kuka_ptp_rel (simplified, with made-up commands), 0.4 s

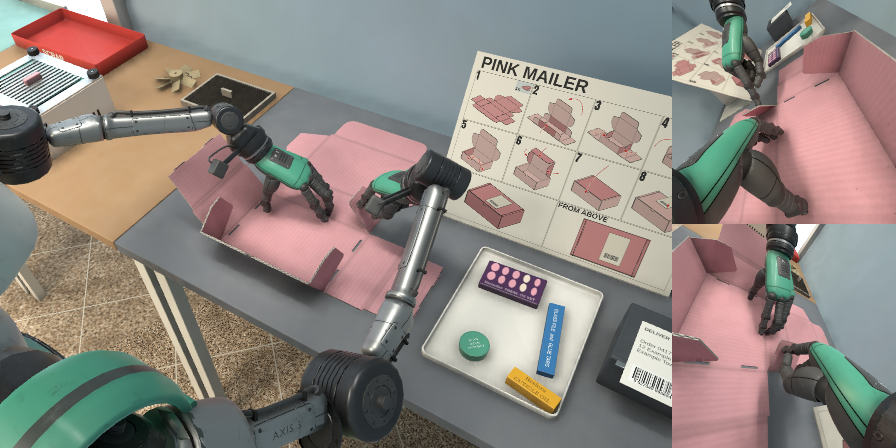R joints 63 21 -22 63 62 -83 -49, 654 -169 52, 2 4 -100, 48 88 5, 0, tips 33 78 95, 32 112 121, 5 40 64, -10 38 59, -22 37 54. L joints 93 22 -95 61 114 -49 -45, 628 15 15, 2 -2 -100, -31 95 -3, 96, tips 15 11 122, 21 -105 124, 4 -107 125, -13 -107 122, -28 -104 102. Torso joints 195. Base. Camera 29 -494 783, 57 40 -72, 53 -85 -5

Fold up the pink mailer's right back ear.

R: PTP_REL {A1 -0.26, A2 -2.80, A3 -2.31, A4 -1.72, A5 -2.50, A6 2.10, A7 1.30}
R: SET_index({index_x -4.1, index_y -2.0, index_z -0.9})
L: PTP_REL {A1 0.01, A2 0.03, A3 -0.01, A4 0.06, A5 -0.01, A6 0.01, A7 0.03}
